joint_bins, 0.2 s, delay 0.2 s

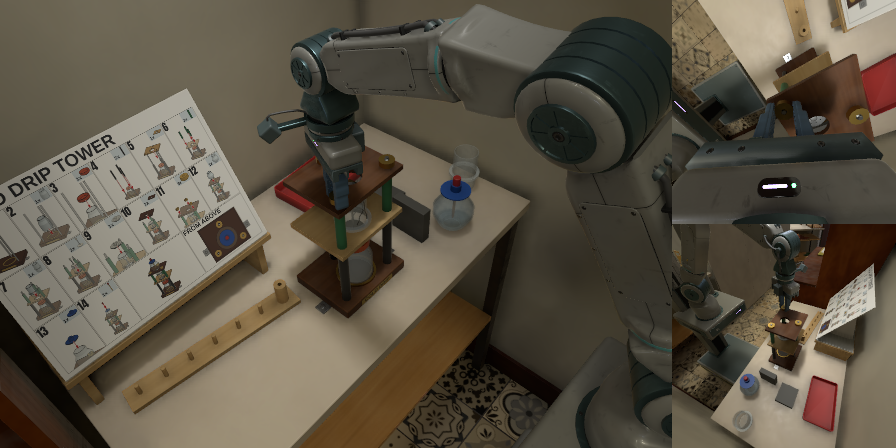R joints -30 24 -31 91 13 70 108, 565 64 285, -1 1 -100, 93 -36 -1, 25. Torso joints 433. Camera 88 473 844, 54 -46 -70, -69 -72 -7

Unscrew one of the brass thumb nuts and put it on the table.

140 126 145 128 121 127 50 0 128
